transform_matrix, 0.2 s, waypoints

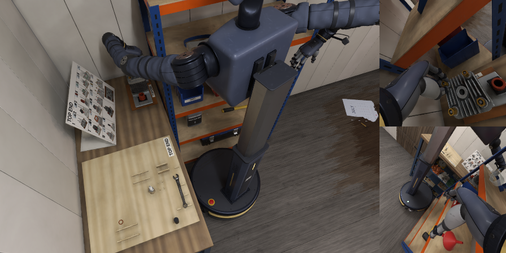R 19 -467 242, 0 0 -100, 13 99 0, 96, tips 15 -12 123, 21 106 124, 4 106 125, -13 107 122, -28 104 102. L 625 207 186, 0 0 -100, 22 98 0, 7, tips 15 -33 124, 25 -57 127, 6 -53 124, -10 -43 56, -22 -42 51. Base. Camera -430 560 1135, 47 -30 -83, -59 -81 -4
right matrix: -0.991 0.131 -0.002 0.019 0.131 0.991 0.004 -0.467 0.003 0.003 -1.000 0.242; gripper: 0.096; thumb: 0.015 -0.012 0.123; index: 0.021 0.106 0.124; middle: 0.004 0.106 0.125; ring: -0.013 0.107 0.122; little: -0.028 0.104 0.102
left matrix: -0.976 0.216 0.000 0.625 0.216 0.976 0.002 0.207 0.000 0.002 -1.000 0.186; gripper: 0.007; thumb: 0.015 -0.033 0.124; index: 0.025 -0.057 0.127; middle: 0.006 -0.053 0.124; ring: -0.010 -0.043 0.056; little: -0.022 -0.042 0.051
base: 0.000 0.000 0.000

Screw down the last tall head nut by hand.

right matrix: -0.991 0.131 -0.002 0.018 0.131 0.991 0.003 -0.467 0.002 0.003 -1.000 0.242
left matrix: -0.999 -0.044 0.005 0.625 -0.044 0.999 0.009 0.207 -0.006 0.009 -1.000 0.186; gripper: 0.016; thumb: 0.015 -0.029 0.123; index: 0.025 -0.064 0.126; middle: 0.006 -0.061 0.124; ring: -0.010 -0.043 0.057; little: -0.021 -0.042 0.051
